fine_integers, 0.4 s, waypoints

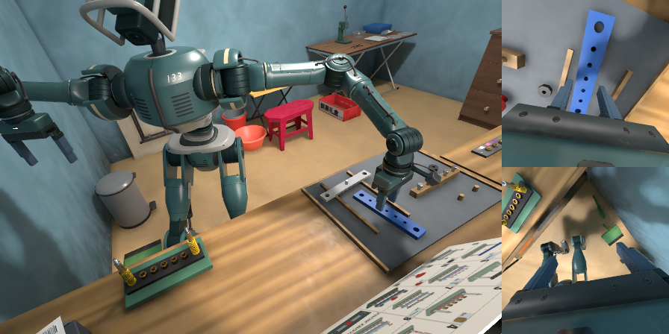R 329 -255 310, 0 0 -100, 0 -100 0, 110. L 288 650 53, 0 0 -100, 59 -81 0, 46. Base. Camera 826 359 623, -79 -13 -60, -7 99 -13
32934,-25473,31002,31414,7,7,11000,28759,65008,5285,29835,9690,8,4615,0,0,0

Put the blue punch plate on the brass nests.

32934,-25471,30999,31414,7,5,11000,28661,64961,2233,29962,9737,110,4615,-7,19,-1
